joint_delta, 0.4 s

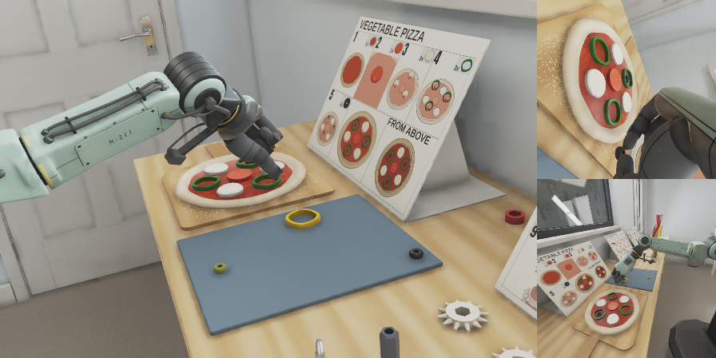R joints 14 10 93 30 -62 -90, 677 -61 931, 50 -30 -81, 51 86 0, 2, tips 22 39 129, 25 67 131, 8 53 80, -13 50 71. Torso joints 775. Base. Camera 103 -758 1299, 57 72 -39, 75 -66 -12

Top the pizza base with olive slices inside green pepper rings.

R401465535471521551498t501503498i500497499m500500500r500500500 B500500500
